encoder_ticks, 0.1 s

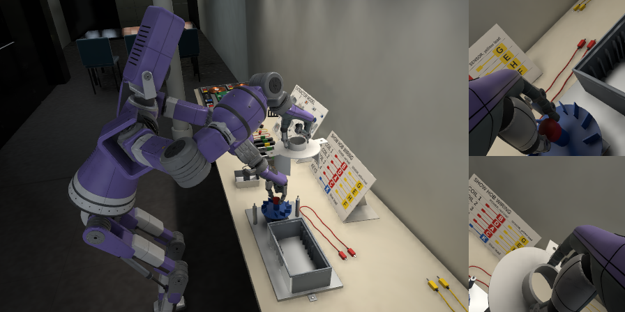R joints 142 67 -87 98 88 -79 23, 542 -314 412, 1 0 -100, 99 16 1, 33, tips 15 14 124, 15 80 125, 7 45 63, -10 43 56. L joints 99 -5 -88 78 36 -75 71, 517 -192 112, 0 0 -100, -95 30 0, 4, tips 2 -33 124, 28 -60 126, 7 -45 70, -10 -42 62. Torso joints 403. Base. Camera 209 -1162 883, 14 86 -49, 98 -20 -6
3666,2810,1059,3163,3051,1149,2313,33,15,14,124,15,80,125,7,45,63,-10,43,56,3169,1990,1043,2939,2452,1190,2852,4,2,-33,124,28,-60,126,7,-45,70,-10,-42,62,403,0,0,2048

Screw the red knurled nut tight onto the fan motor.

3667,2809,1059,3162,3051,1149,2313,18,16,32,121,17,62,122,7,45,63,-10,43,56,3169,1991,1043,2939,2452,1191,2852,4,-2,-32,124,33,-61,126,7,-45,69,-10,-42,62,403,0,0,2048
